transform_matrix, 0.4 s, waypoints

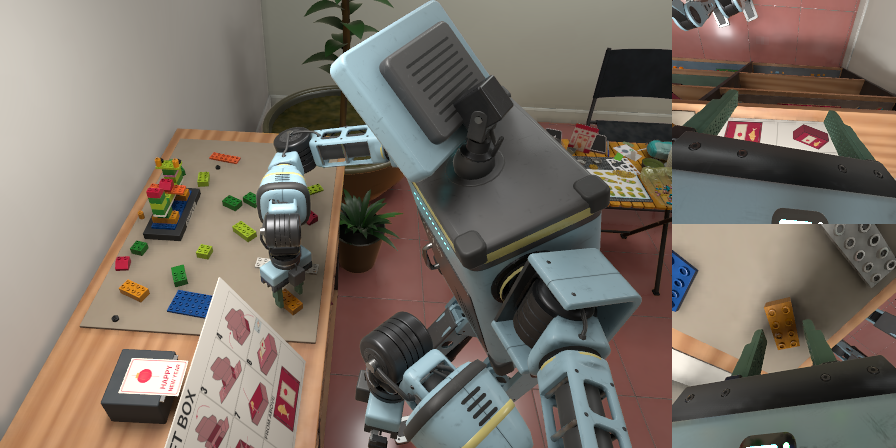R 416 -118 43, -1 1 -100, -87 -49 0, 47. L 341 297 204, 0 -1 -100, 49 87 0, 110. Base. Camera 515 627 963, -20 -71 -68, -97 26 1
right matrix: 0.493 -0.870 -0.006 0.416 -0.870 -0.493 0.008 -0.118 -0.010 0.002 -1.000 0.043; gripper: 0.047
left matrix: -0.874 0.486 0.003 0.341 0.486 0.874 -0.006 0.297 -0.006 -0.003 -1.000 0.204; gripper: 0.110
base: 0.000 0.000 0.000

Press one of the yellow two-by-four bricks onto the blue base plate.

right matrix: 0.493 -0.870 -0.006 0.415 -0.870 -0.493 0.007 -0.118 -0.009 0.002 -1.000 0.029
left matrix: -0.874 0.486 0.004 0.341 0.486 0.874 -0.006 0.297 -0.006 -0.003 -1.000 0.205
